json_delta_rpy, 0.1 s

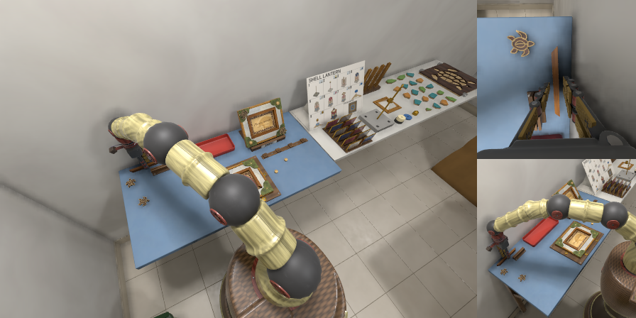R 792 258 29, 6 -1 -100, 99 -8 6, 30. Base. Camera 44 158 899, 49 -30 -81, -52 -86 1

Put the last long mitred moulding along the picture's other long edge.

{"arm": {"position": {"x": -0.6, "y": -0.2, "z": -0.2}, "rotation": {"roll": -0.1, "pitch": 0.1, "yaw": 0.0}, "grip": 0.00}}
